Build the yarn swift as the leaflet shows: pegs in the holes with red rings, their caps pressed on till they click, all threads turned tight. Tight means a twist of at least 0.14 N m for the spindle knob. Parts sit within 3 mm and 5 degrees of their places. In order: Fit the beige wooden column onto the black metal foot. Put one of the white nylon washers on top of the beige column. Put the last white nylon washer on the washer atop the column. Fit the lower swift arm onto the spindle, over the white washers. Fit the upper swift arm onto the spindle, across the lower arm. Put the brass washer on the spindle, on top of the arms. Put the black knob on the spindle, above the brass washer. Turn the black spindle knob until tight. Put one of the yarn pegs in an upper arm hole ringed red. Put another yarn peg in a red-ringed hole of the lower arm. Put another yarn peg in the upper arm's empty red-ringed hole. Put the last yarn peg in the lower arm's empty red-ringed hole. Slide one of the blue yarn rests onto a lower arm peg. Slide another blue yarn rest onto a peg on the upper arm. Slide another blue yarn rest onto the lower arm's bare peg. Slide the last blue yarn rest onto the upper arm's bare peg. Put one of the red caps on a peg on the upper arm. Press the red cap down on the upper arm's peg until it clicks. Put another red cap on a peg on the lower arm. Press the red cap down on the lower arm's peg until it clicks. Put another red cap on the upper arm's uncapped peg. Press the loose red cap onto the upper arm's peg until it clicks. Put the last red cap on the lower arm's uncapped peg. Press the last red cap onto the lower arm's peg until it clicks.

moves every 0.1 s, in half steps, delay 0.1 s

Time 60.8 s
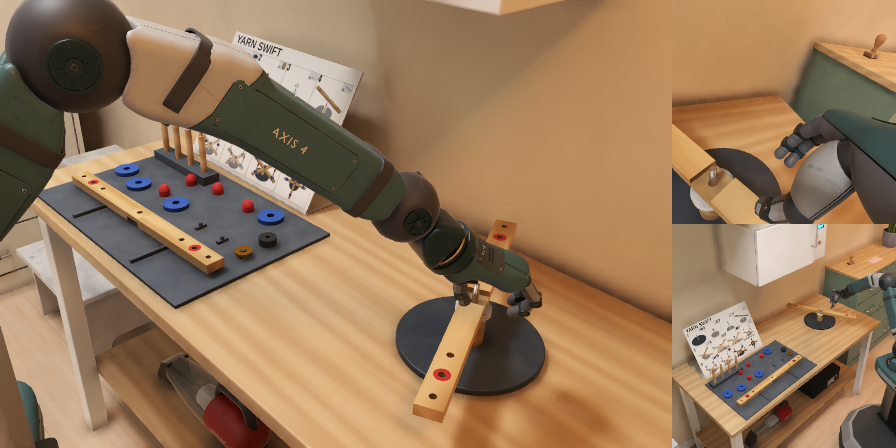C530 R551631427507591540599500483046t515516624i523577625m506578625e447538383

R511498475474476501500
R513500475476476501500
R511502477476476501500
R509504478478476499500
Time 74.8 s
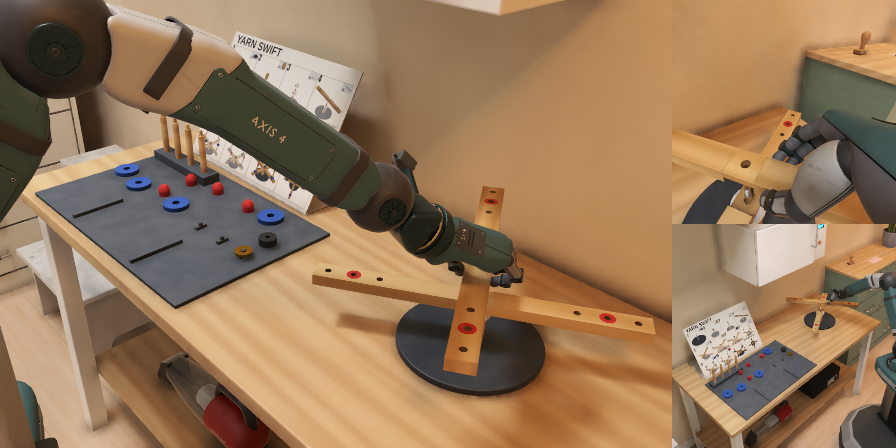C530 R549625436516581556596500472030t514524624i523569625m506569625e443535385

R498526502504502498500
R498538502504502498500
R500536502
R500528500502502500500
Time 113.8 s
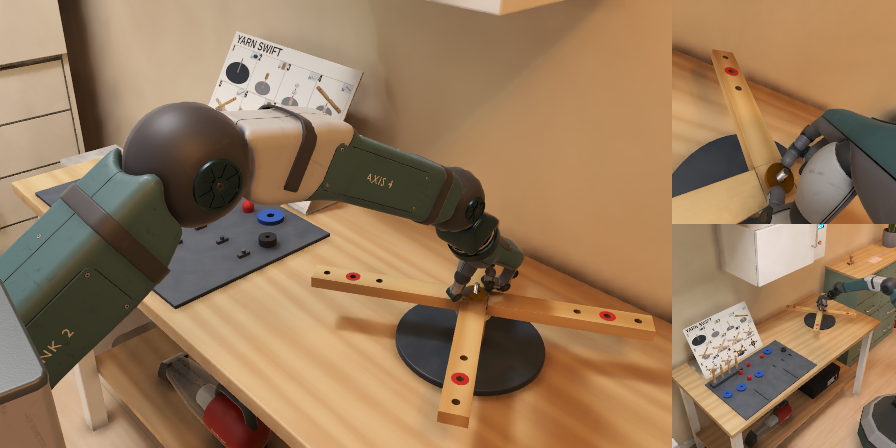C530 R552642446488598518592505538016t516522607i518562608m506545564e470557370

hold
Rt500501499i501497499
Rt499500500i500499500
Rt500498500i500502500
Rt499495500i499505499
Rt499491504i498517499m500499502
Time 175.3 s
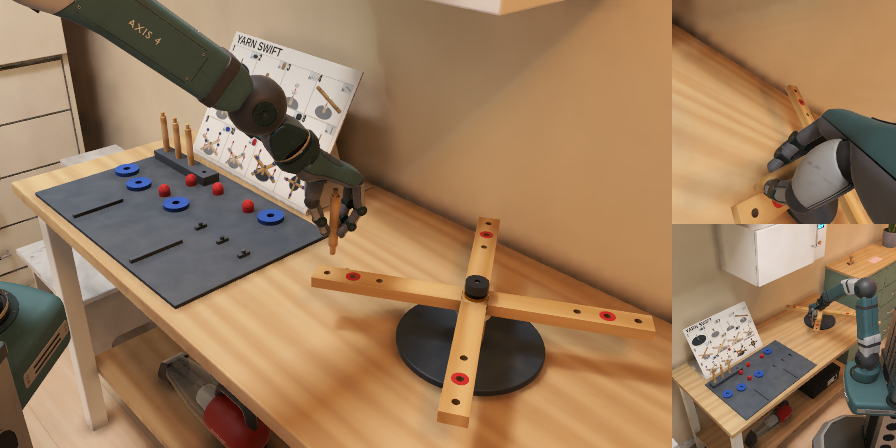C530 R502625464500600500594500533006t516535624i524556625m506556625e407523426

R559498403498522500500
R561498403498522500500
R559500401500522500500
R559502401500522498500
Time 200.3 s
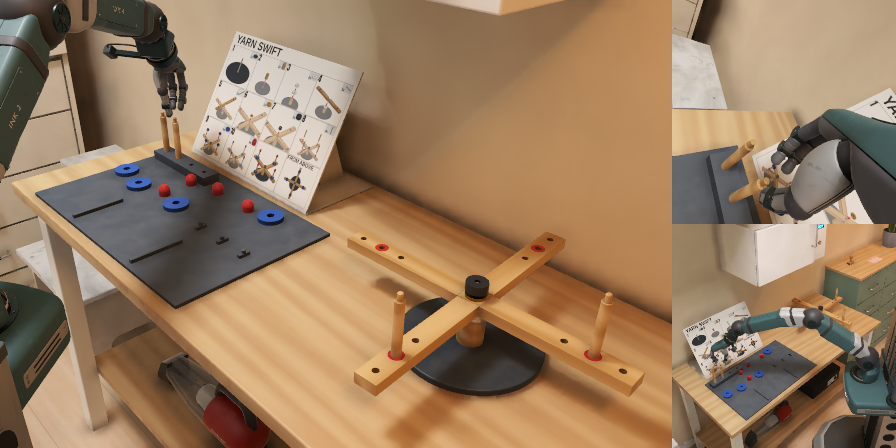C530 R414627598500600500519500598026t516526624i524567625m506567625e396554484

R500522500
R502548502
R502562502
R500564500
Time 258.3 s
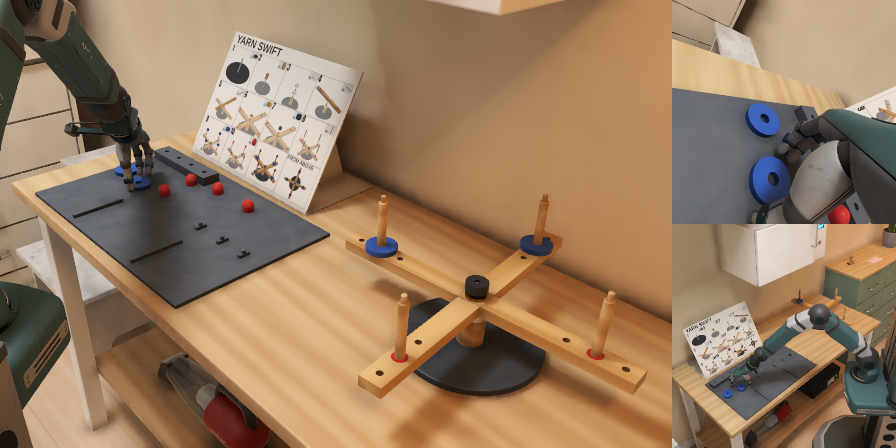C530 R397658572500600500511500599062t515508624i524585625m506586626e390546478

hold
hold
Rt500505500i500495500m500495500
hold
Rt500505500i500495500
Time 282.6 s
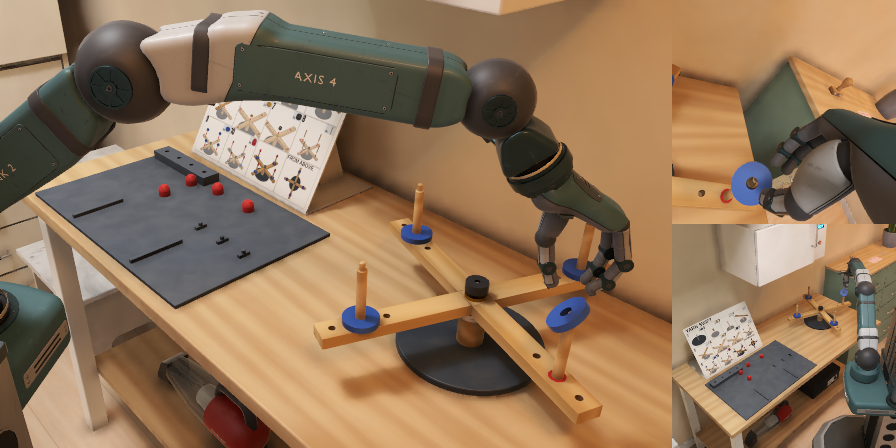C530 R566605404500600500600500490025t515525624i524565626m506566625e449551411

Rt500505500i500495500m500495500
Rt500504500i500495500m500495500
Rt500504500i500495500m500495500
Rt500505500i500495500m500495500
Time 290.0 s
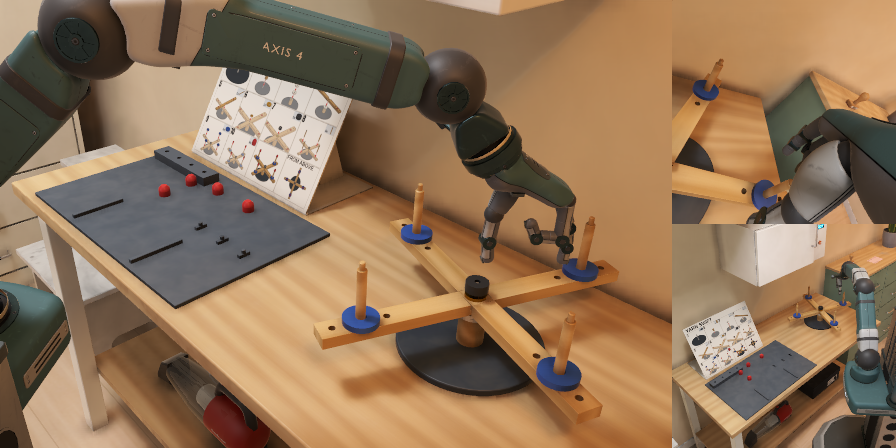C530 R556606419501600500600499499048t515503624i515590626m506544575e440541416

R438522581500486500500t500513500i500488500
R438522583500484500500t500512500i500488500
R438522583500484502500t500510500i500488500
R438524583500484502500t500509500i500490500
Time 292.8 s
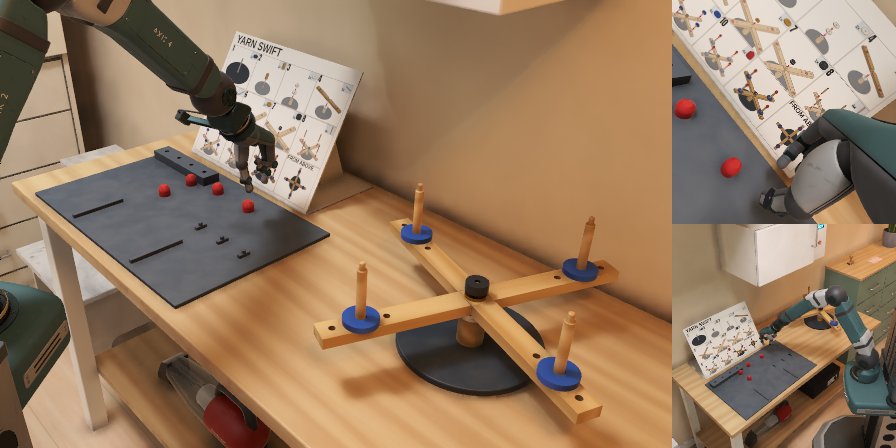C530 R463643541500600500556500583016t515525624i515569625m506544574e411535457

R472520532502494500500
R489508513
hold
R498500500
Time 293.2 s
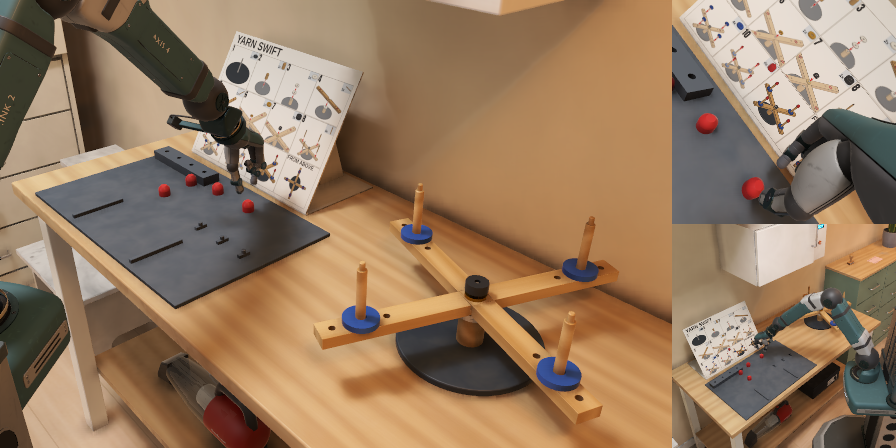C530 R458646546500600500552500585016t515525624i515569625m506544574e411538462

hold
hold
R500520500
R500540500
R500546500
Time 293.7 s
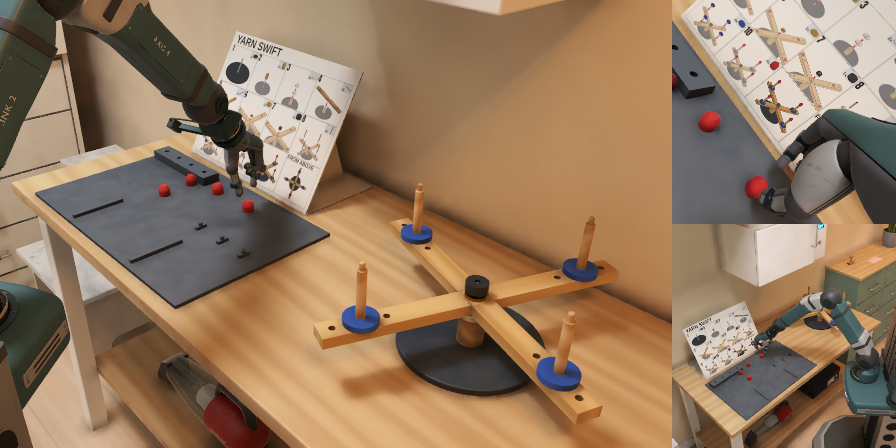C530 R458649546500600500552500585016t515525624i515569625m506544574e411538462

R498540498
R500532500
R500524500
R500512500
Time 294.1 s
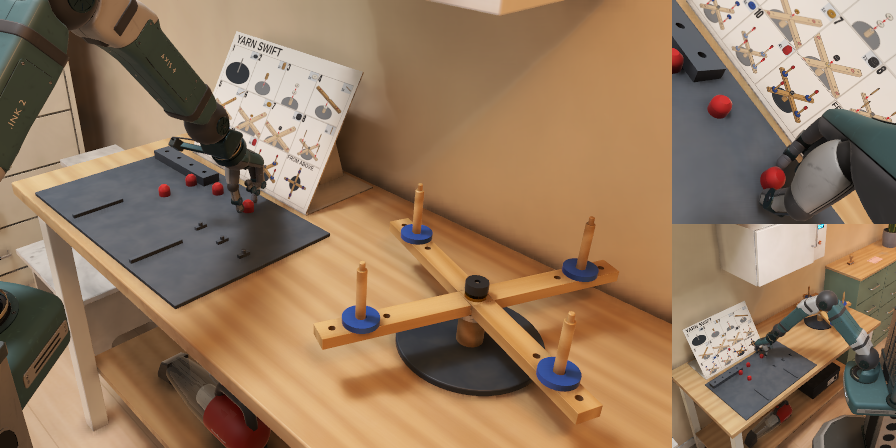C530 R458657546500600500552500585016t515525624i515569625m506544574e414542466

hold
hold
Rt500506500i500495500
R500500500
Ri500495500
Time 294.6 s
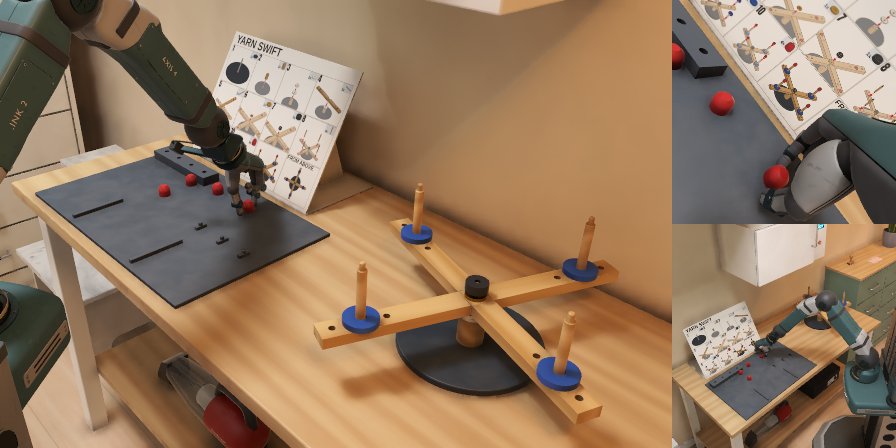C530 R458658546500600500552500585015t515526624i515568625m506544574e414543467

Rt500505500i500495500
Rt500502499i500497499
Rt501506498i501494498m500500497
R502498498i501494498
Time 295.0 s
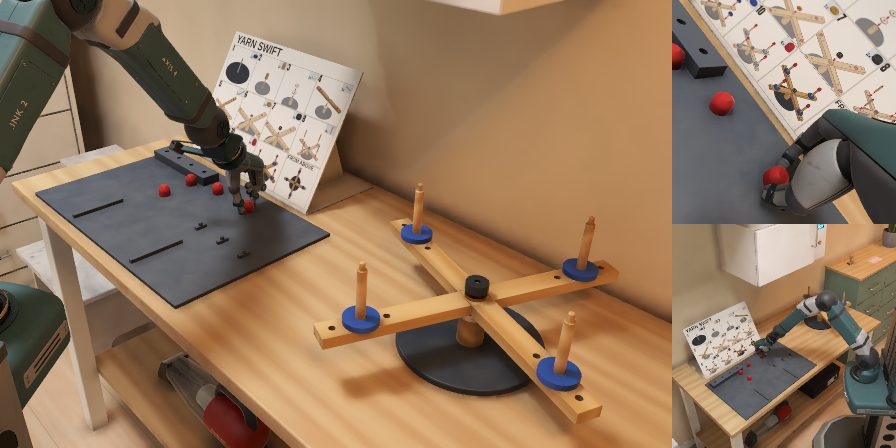C530 R458658546500600500552500585009t515530625i515564626m506544574e414543467

R506484492500502500500t501508498i501493498m500500497
R515468481500504500500m500500497
R532460460500510500500m500500497
R547464439500514500500m500500497
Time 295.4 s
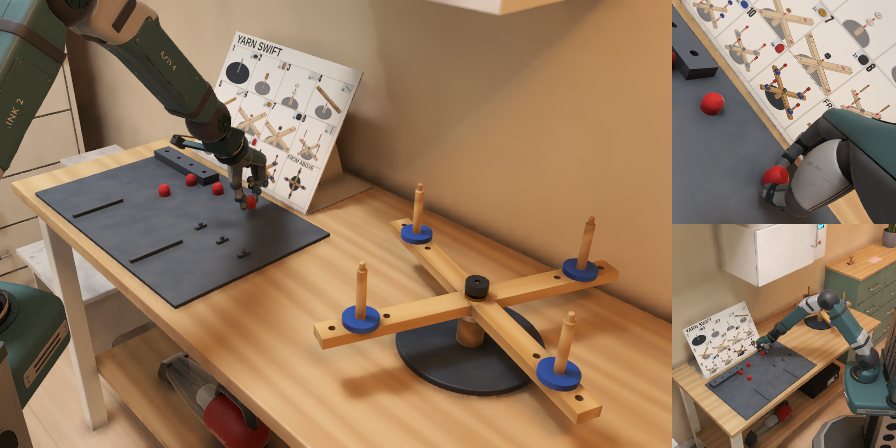C530 R460654543500600500554499584008t515530624i516563625m506544570e414541464

R558468425500518500500
R564470419498520500500m500500497
R568470416498520500500
R570472414498522500500
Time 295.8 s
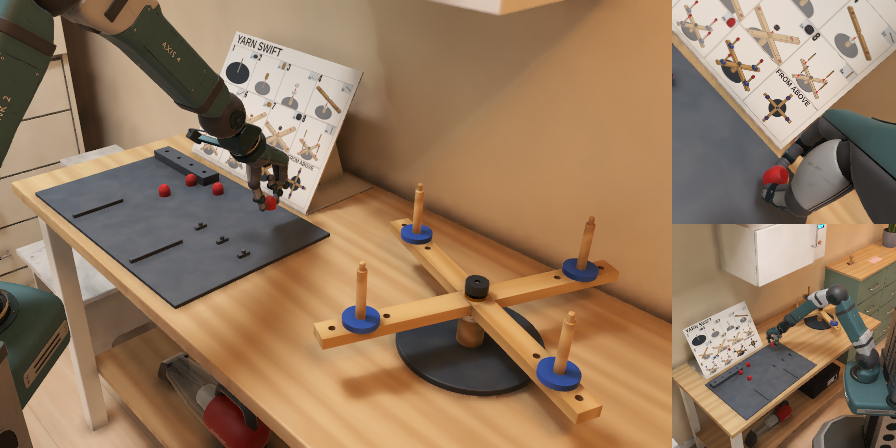C530 R472647527500600500565500576008t515530624i516563625m506544567e414535455

R569472412500522500500t500507499m500501498
R569472412500522500500
R569472412498522500500
R569474412498522500500
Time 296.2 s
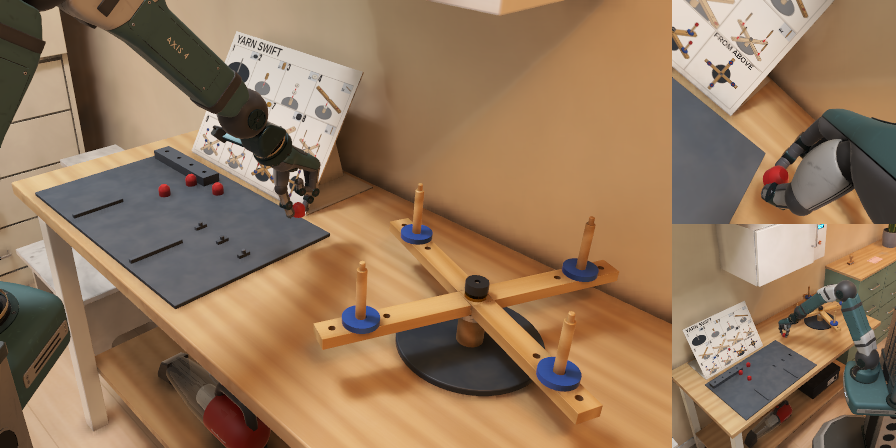C530 R487641509500600501577500564009t515530625i516563625m506545565e416531445

R569472412500522498500
R569472410500522498500
R569472410498522500500
R569472410498522500500
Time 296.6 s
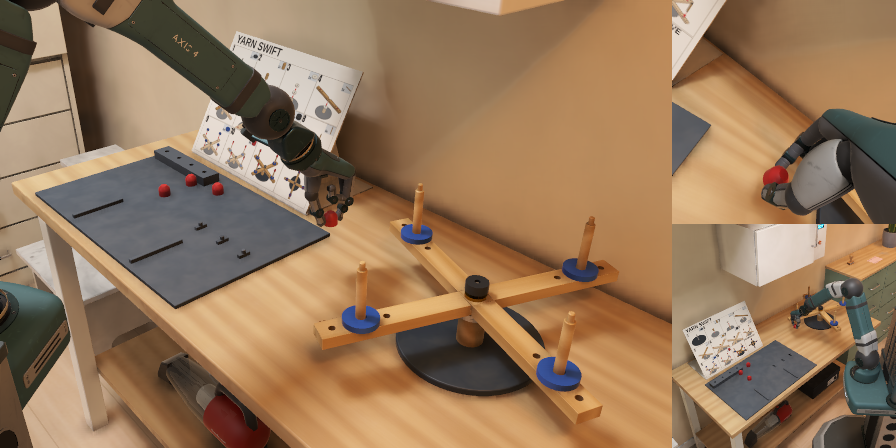C530 R501635491500600501586499550009t515530625i516563625m506545564e417529438

R569472412498520500500
R569470412498520500500
R567472410500520500500
R567474410500520498500
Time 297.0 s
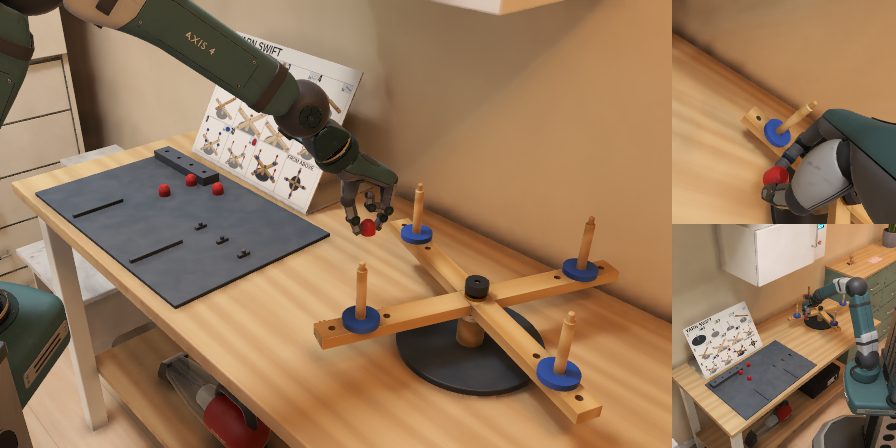C530 R514629475500600500593500538009t515530625i516563625m506545564e420529432

R567472410500520498500
R567472410500520500500
R565472410498518500500
R565472412498516500500
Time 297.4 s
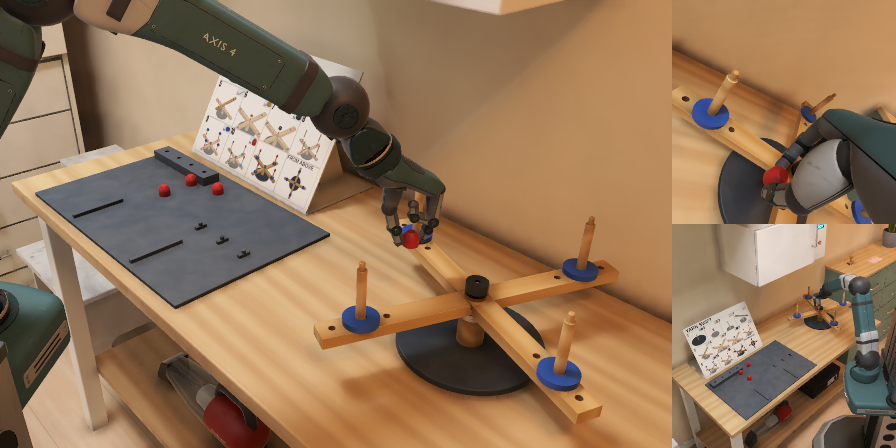C530 R530623454500600500598500522009t515530625i516563625m506545564e424531427

R565472412500518498500
R565472410500518498500
R565472410500516500500
R565472412500514500500
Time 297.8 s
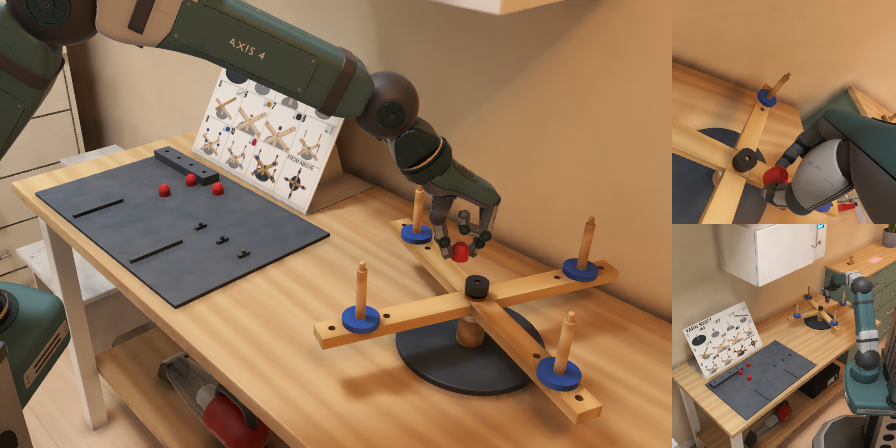C530 R544616436500600500600500509009t515530625i516563625m506545564e431534423

R565472412500514498500
R565472412500514498500
R564474415500514498500
R560478421500512498500
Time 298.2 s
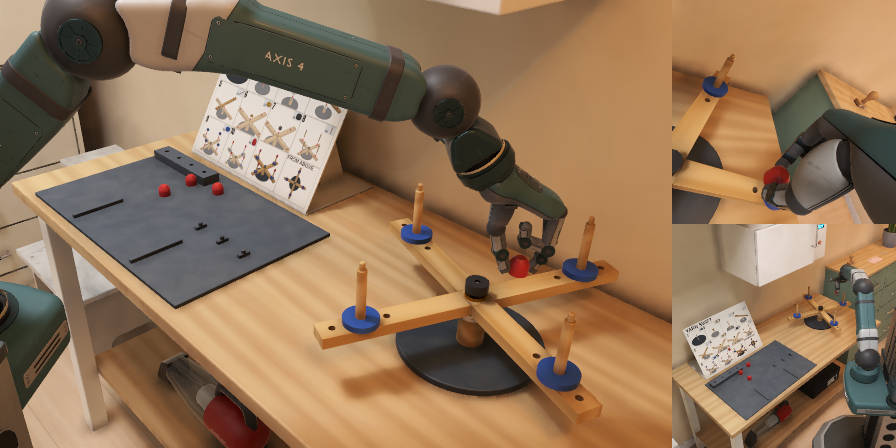C530 R558610418500600500600500498009t515530625i516563625m506545564e441542417

R550488431500510498500
R539498446500508500500
R522502469
R507502488
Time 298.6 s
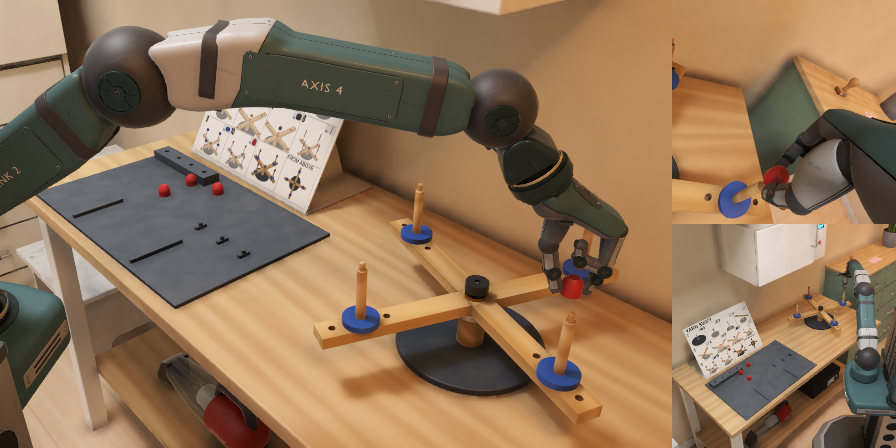C530 R568608405499600501600501491009t515530625i516563625m506545564e450552412

hold
hold
R500516500
R500532502
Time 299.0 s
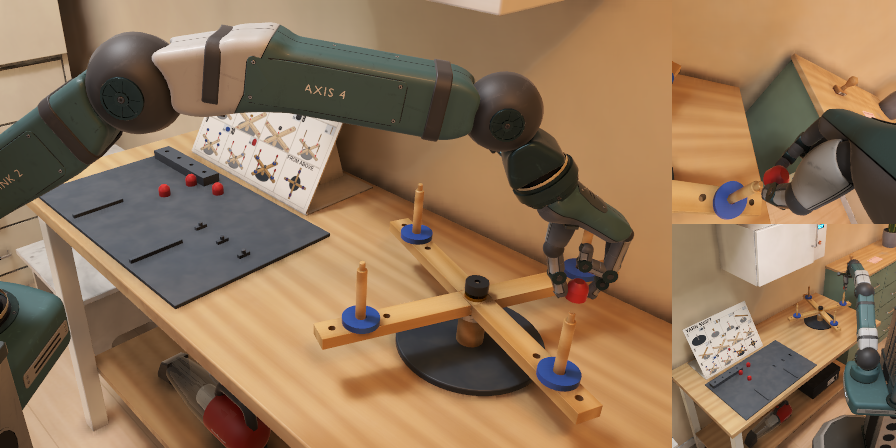C530 R568609404500600500600500491009t515530625i516563625m506545564e451553411

R500530502
R500516500
R500508500
R500508500
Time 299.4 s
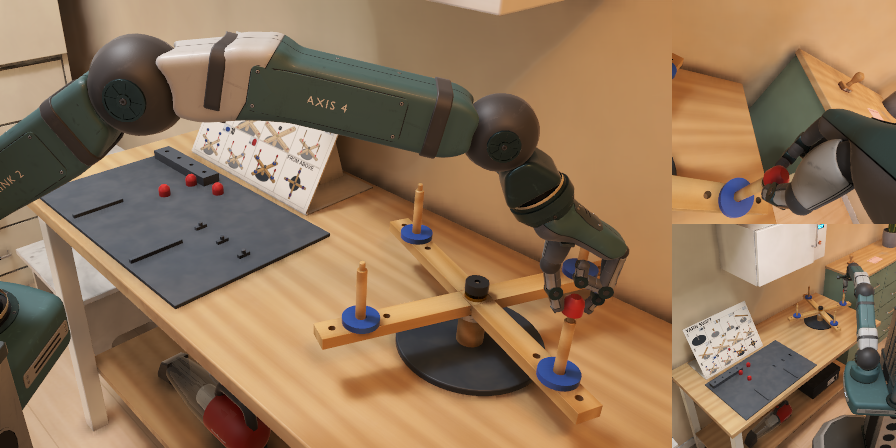C530 R568614404500600500600500491009t515530625i516563625m506545564e452554411

R500508500
R500508500
R500508500
R500508500
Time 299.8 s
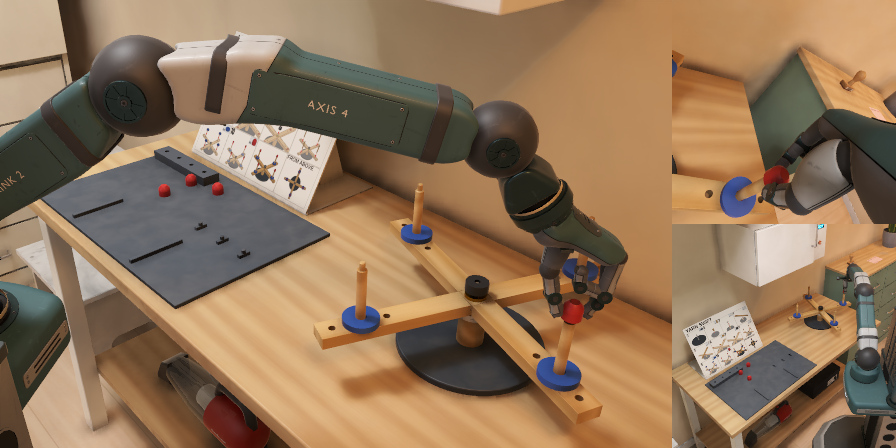C530 R569616404500600500600500491009t515530625i516563625m506545564e452554411

R498506500
hold
R500500500
hold
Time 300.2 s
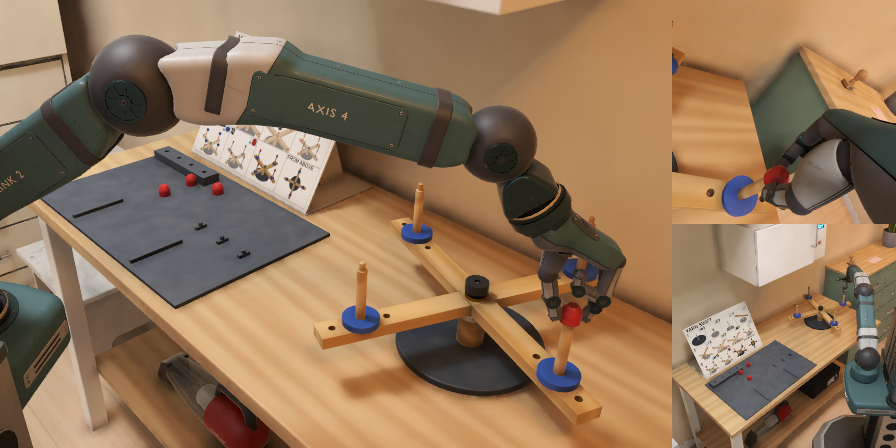C530 R568617404500600500600500491009t515530625i516563625m506545564e452554411

Ri501495499
Rt500503499i500498499
Rt500499500i500501500
Rt500497500i500502500
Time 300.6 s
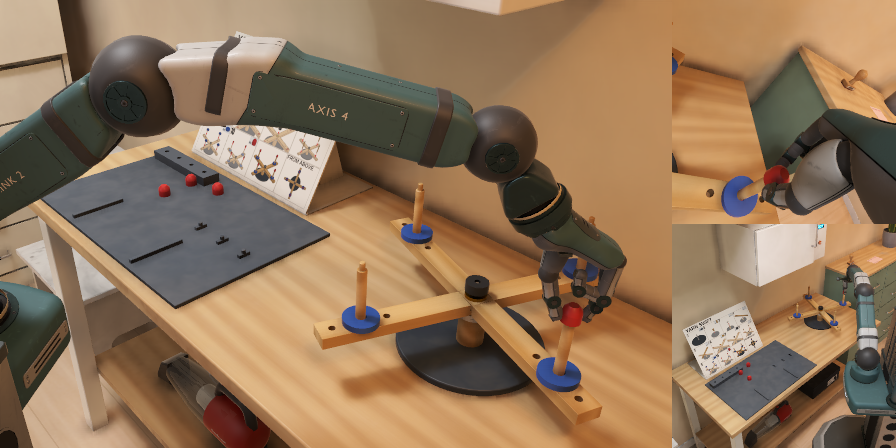C530 R568617404500600500600500491009t515530625i516564625m506545564e452554411

Rt500495500i500504500
Rt500489500i500510500m500499503
R500498500t500491500i499508500m500499505
Rt500495500m500500506
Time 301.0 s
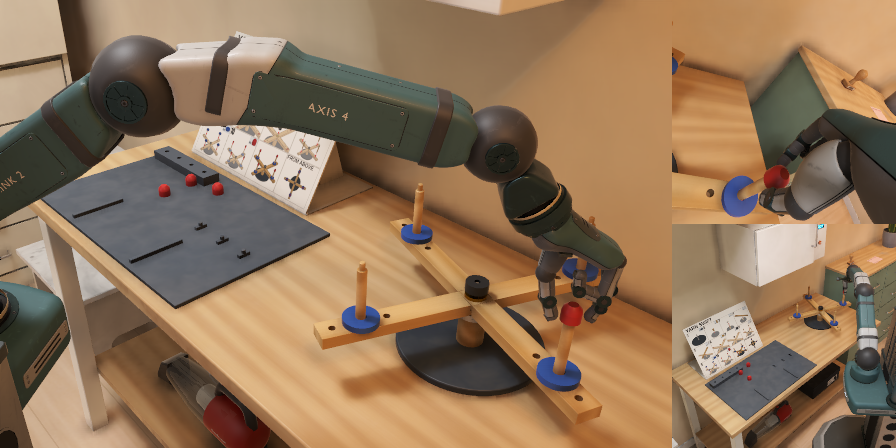C530 R568617404500600500600500491020t515523625i515571625m506544566e452554411

Ri500501500m500500506
Rm500500505
hold
hold
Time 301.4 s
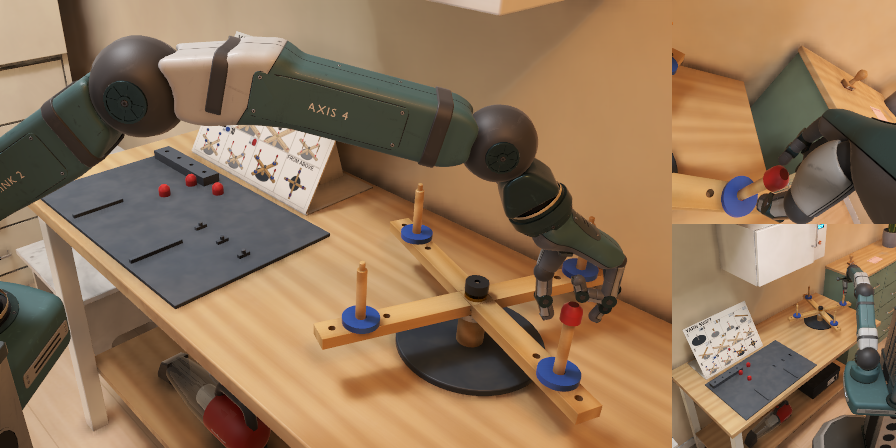C530 R569617404500600500600500491024t515520625i515574625m506544573e452554411

hold
R500488500
R498472500
R490464501
R480464501
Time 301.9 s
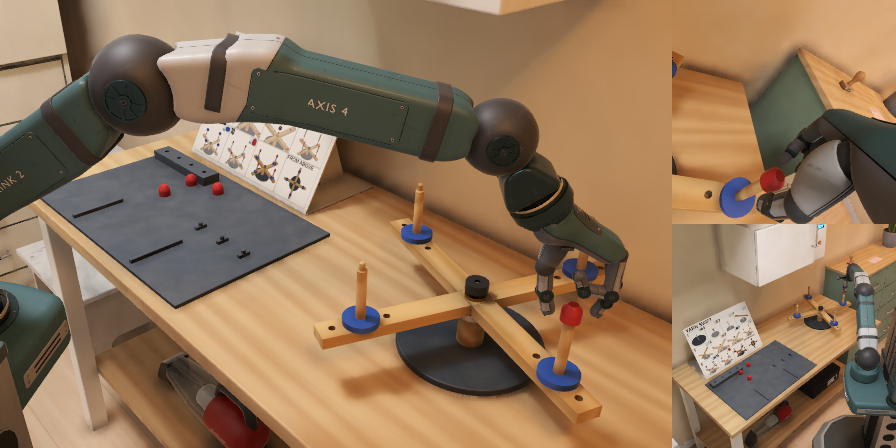C530 R568614404500600500600500491024t515520625i515574625m506544574e451554411

R472476501
R468490502500500498500
R476502501
R490510501
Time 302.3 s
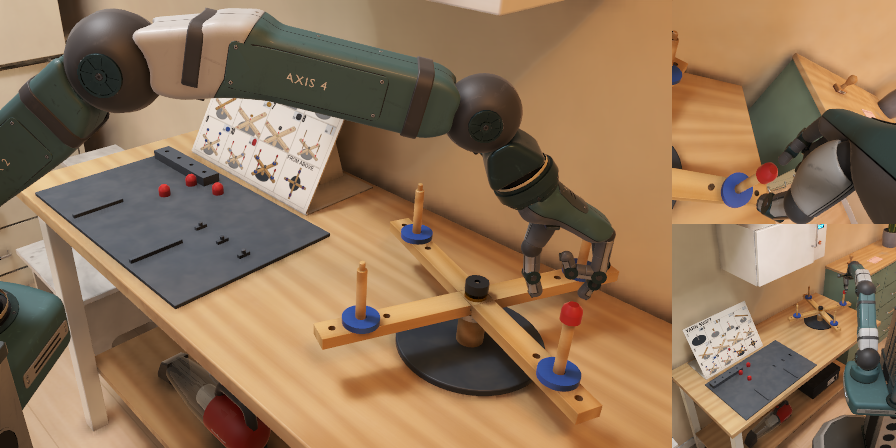C530 R563609405501600500600499491024t515520625i515574625m506544574e446547412

R500514500
R502516498
R500516496
R502518494
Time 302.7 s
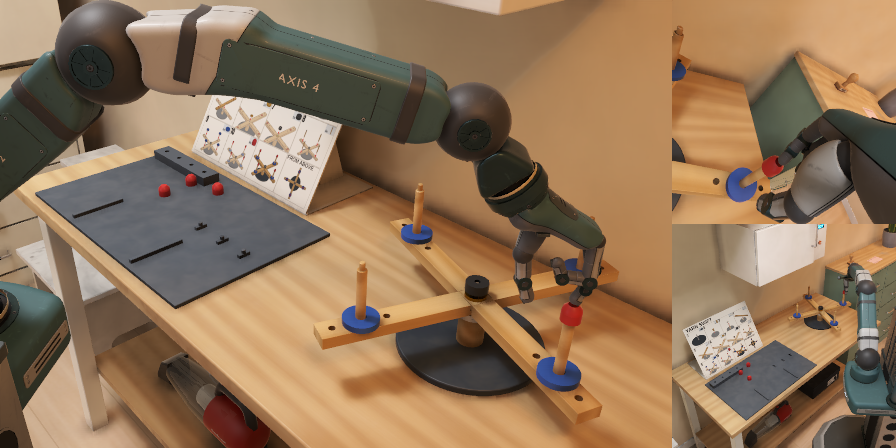C530 R562612405501600500600499491024t515520625i515574625m506544574e445546412

R504518492
R504518492
R502520494500502502500
R502522494
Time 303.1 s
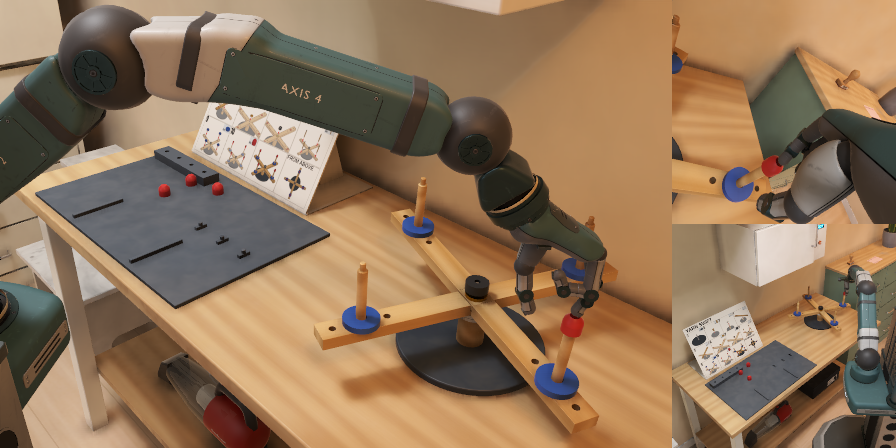C530 R563614403502600500600498490024t515520625i515574625m506544574e446547411

R500524496
R498524498i500500501
R498528500
R500530500
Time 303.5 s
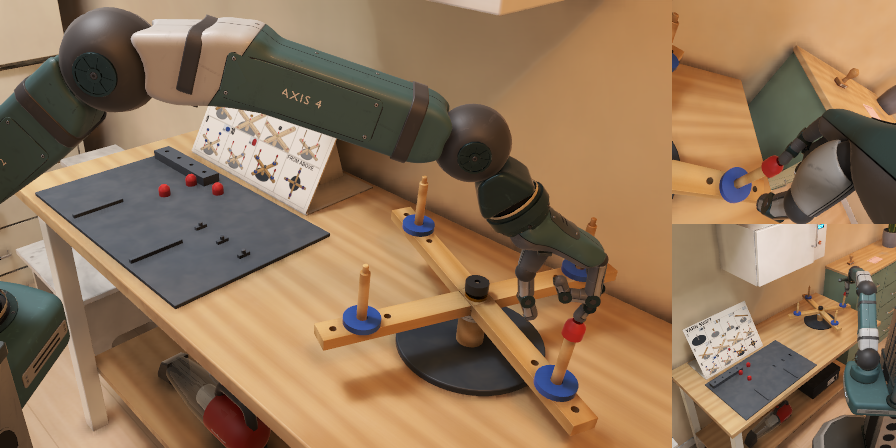C530 R563616402503600500599497490024t515520625i515575625m506544574e446548411

R498532500
R496532500i500498501
R498532500i501497501
R498534500i501496500
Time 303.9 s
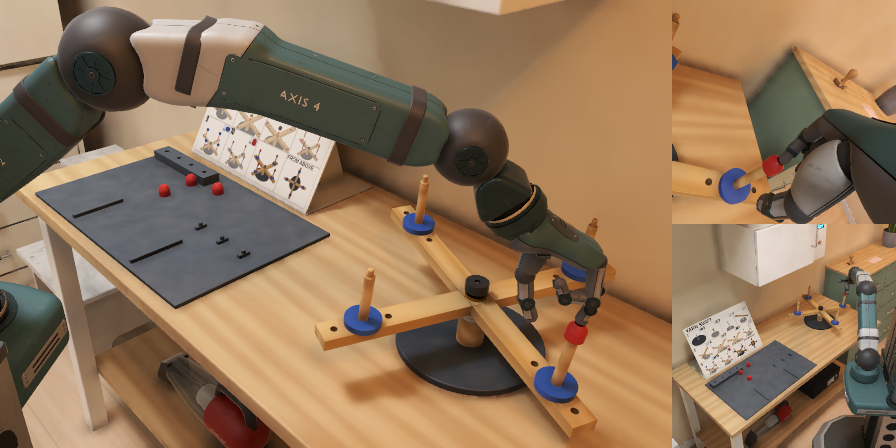C530 R563616402504600500599496490025t515520625i514576626m506544574e446547411

Ri502494500
Ri502492500
Ri502491500
Ri502490499
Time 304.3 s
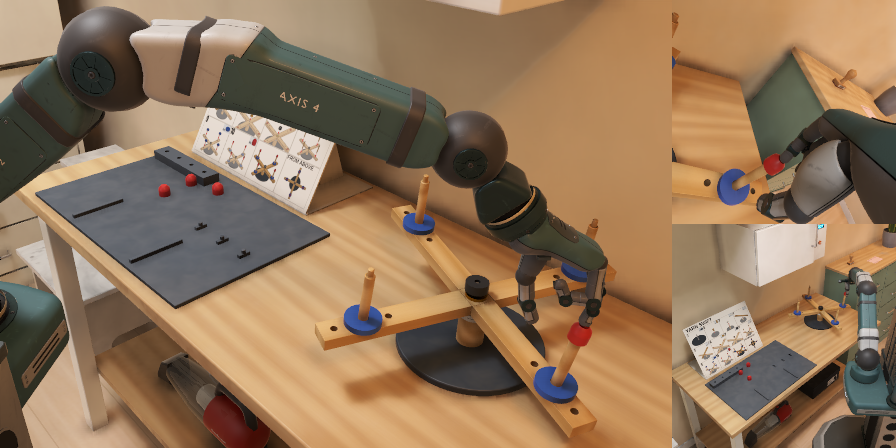C530 R563616402505600500599495490026t515520625i514579626m507544574e446547411

Ri502490499
R496526502i502490499
R496518502i502493500
R496508502
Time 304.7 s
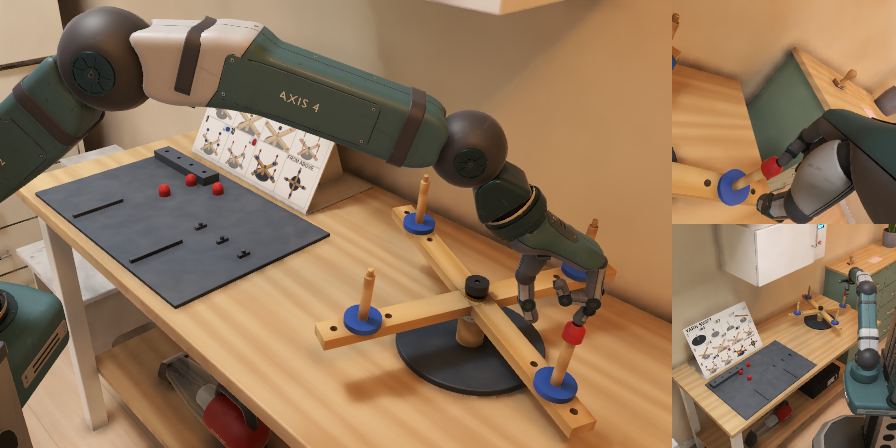C530 R563616402504600500599496490023t515520625i515572625m507544574e446547411

R494498506i501497500
R494492508500498506500
R494486508i500502501
R496480508500498502500i500503501
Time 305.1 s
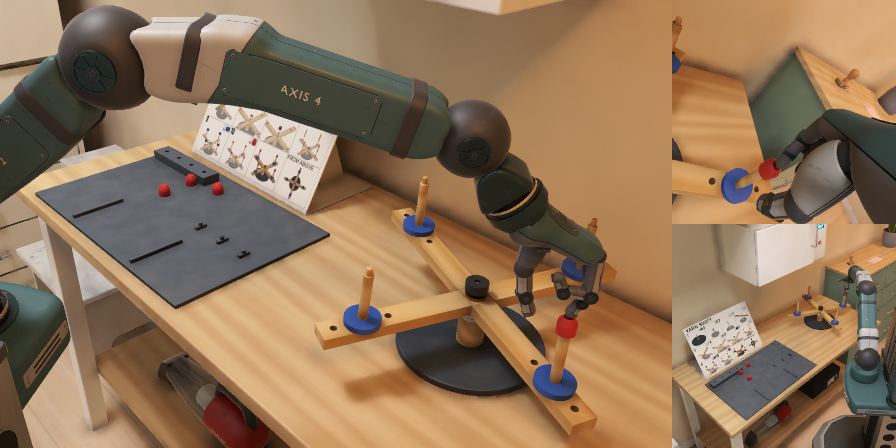C530 R562615403501600500600499490021t515520625i516568625m507544574e446547411

R498476508i500504501
R498476506i499504500
R498478502
R500480500
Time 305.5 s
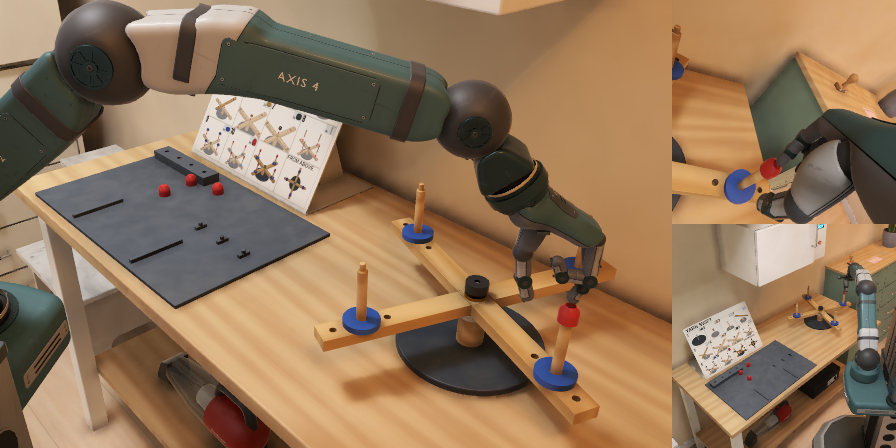C530 R562610405501600500600499491023t515520625i516572626m506544574e445546412

R500490500
hold
hold
hold
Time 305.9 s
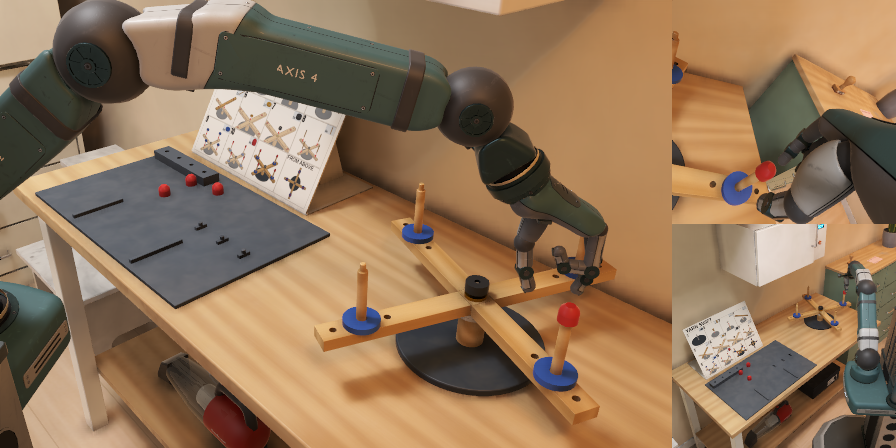C530 R562607405501600500600499491024t515520625i515573626m506544574e445546412

R481494525500496500500t500505499i500497499
R461490550500492500500t501512498i501490498m500500498
R446498571500488500500t500505499i500496499m500499500
R438512579500486500500t501510498i501490498m500500498
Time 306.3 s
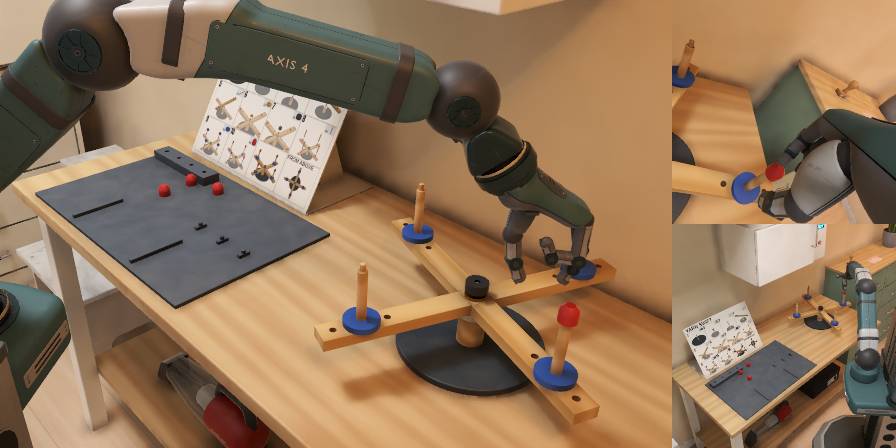C530 R558606410501600500600499494017t515525624i516570625m507544574e441542414

R436520585500486500500t500499500i500501500m500500501
R435520590500486502500t500506499i500495499m500500499
R435520590500484502500t500494502i499505502m500500502
R435522590500484502500t500494501
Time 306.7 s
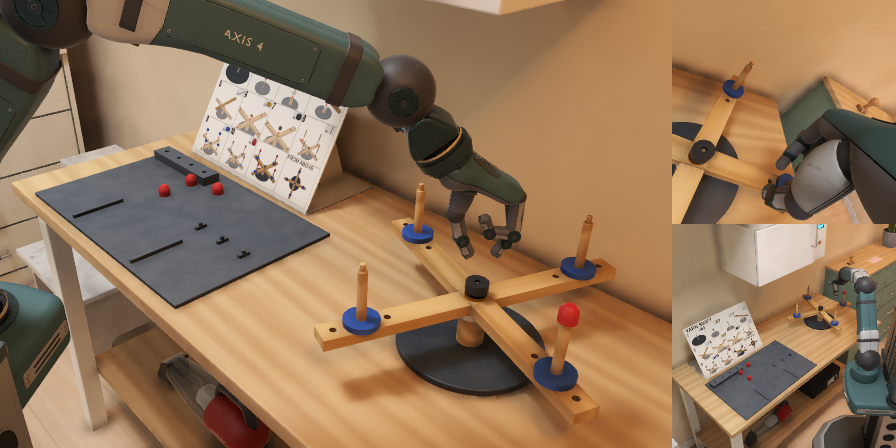C530 R544610428501600500600499505009t516530623i516565624m507544573e430533419

R435520590500484502500
R435520590500482502500
R435522590500482500500
R435522592500482500500
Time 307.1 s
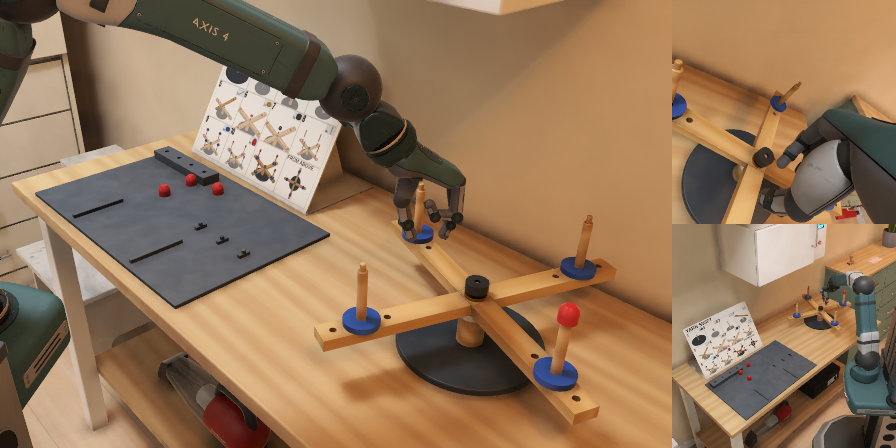C530 R530614446501600500598499518017t515524624i515569626m507544574e421529424

R435522592500480502500
R433522592500480502500
R433522592500480500500
R433520590500478500500
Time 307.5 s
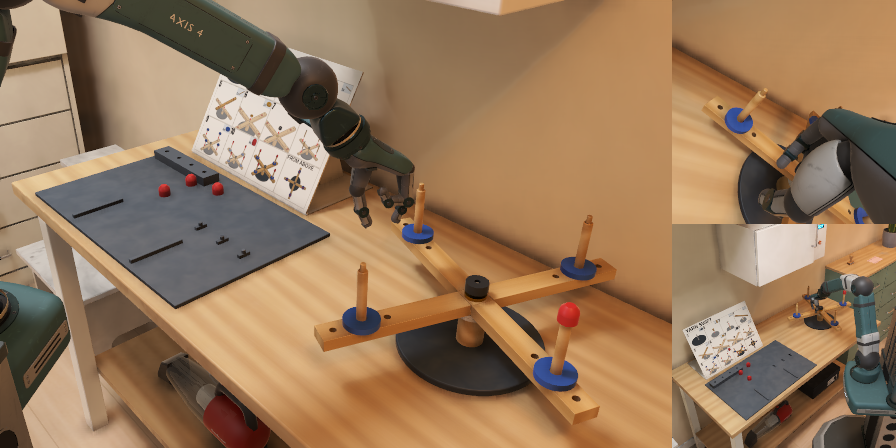C530 R516619465501600500595499532017t515524624i515569626m507544574e415526428

R433520592500478500500
R433522592502478502500
R433522592500478502500
R433522592500478502500
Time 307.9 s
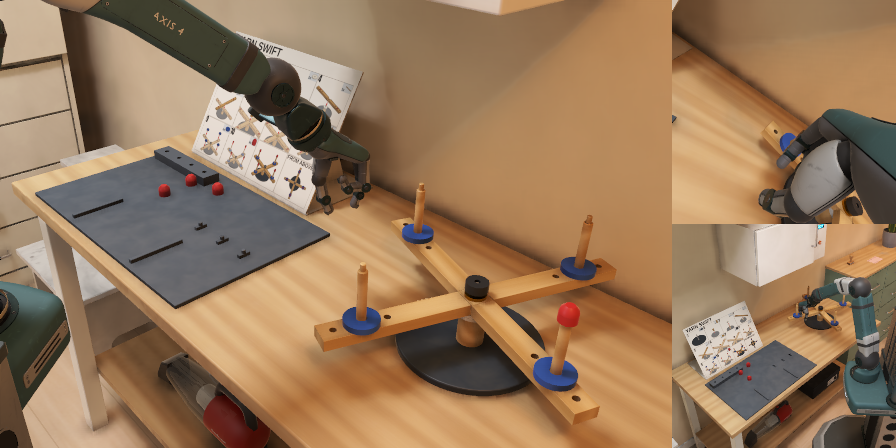C530 R502624483501600500588499547017t515524624i515569626m507544574e411525431

R433522592502478500500
R431522592502478500500
R431520592500476500500
R431520592500476500500
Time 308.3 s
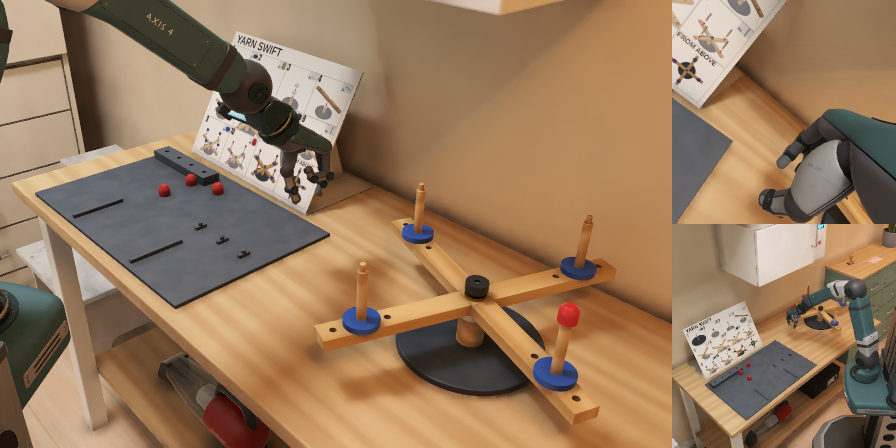C530 R488628502501600500579499561017t515524624i515569626m507544574e409526437

R433522592502478500500
R431522592502478502500
R431520592500478502500
R431522592500478500500
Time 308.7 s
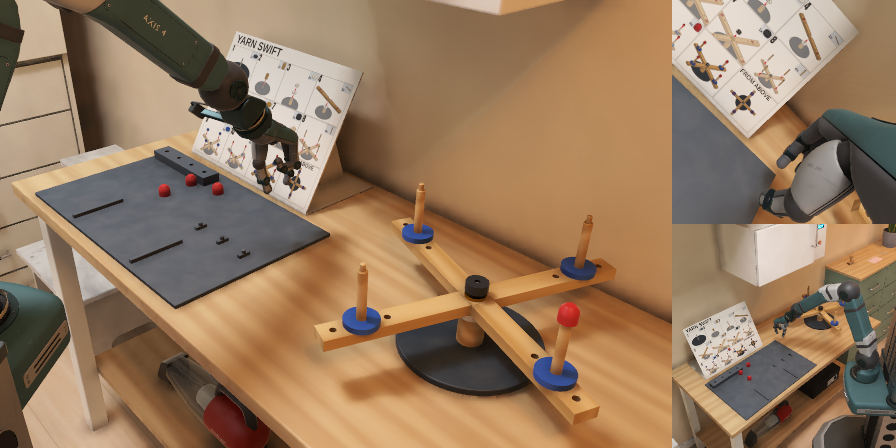C530 R474633521501600500567499574017t515524624i515569626m507544574e409528444

R431522592502480500500
R431520590502480500500
R431520590500480500500
R431522590500480500500
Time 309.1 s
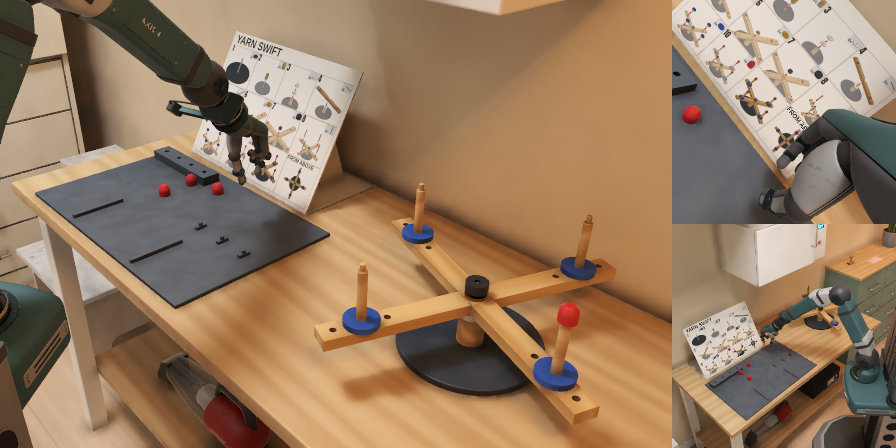C530 R462637537501600500556500583017t515524624i515569626m507544574e408532454

R433524588502482500500
R434524582502484500500
R444526569502486500500
R457528554500490500500
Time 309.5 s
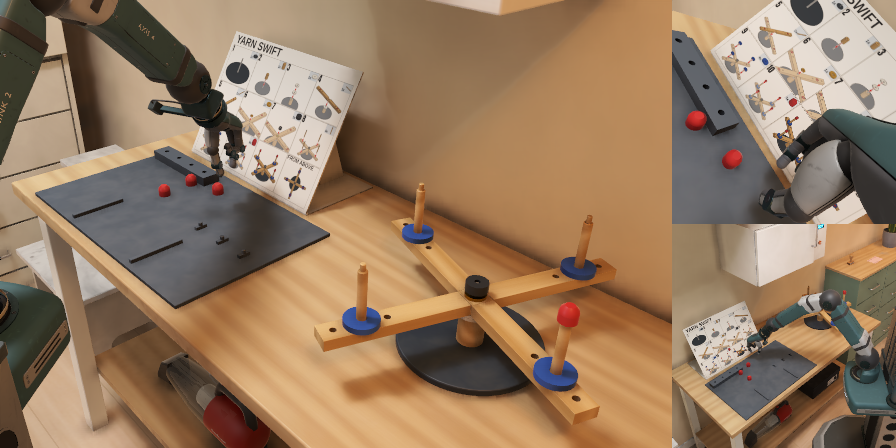C530 R446643558501600500542500591017t515524624i515569626m507544574e406538465

R476518531
R491506511
R496500500502500500500
R498500500
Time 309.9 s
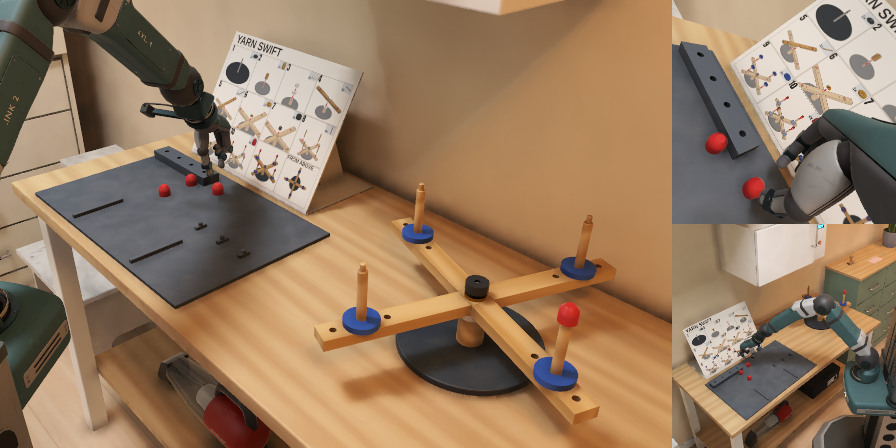C530 R440646565500600500538500593017t515524624i515569626m507544574e406542471

R500504500
R500518500
R500536500
R500544500
